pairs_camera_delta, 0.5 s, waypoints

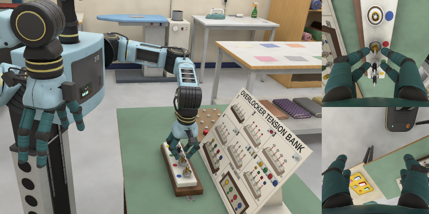R -205 62 565, -5 90 44, 28 -41 87, 112, tips 19 -66 131, 19 66 131, -19 66 131, -19 -66 131. L 72 156 1008, -7 84 53, -98 4 -19, 22, tips 18 19 131, 19 -19 131, -19 -19 131, -19 19 131. Base. Camera 660, 5 -90 -44

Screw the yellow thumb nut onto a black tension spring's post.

R: position x=+0 y=+0 z=+0 rotation rx=+0.0 ry=+0.0 rz=-0.1 | L: position x=-17 y=-73 z=+83 rotation rx=+3.2 ry=-30.3 rz=-13.4 grip=+12 thumb thumb_x=+0 thumb_y=+7 thumb_z=+0 index index_x=+0 index_y=-6 index_z=+0 middle middle_x=+0 middle_y=-7 middle_z=+0 ring ring_x=+0 ring_y=+7 ring_z=+0 | base forward=+0 left=+0 turn_left=+0.0
